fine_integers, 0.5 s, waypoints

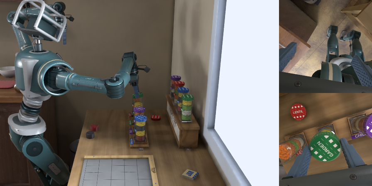R 476 -287 183, 18 -11 -98, -55 -84 -1, 58. L 241 258 414, 0 0 -100, 0 -100 0, 110. Base. Camera -446 -1796 761, 50 81 -31, 85 -52 2
47640,-28742,18295,29415,-8752,3209,5775,24057,25759,41386,-31412,6,-13,11000,0,0,0

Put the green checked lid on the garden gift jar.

47696,-28647,16530,29425,-8798,3231,4815,24046,25758,41389,-31420,7,-5,11000,35,44,9
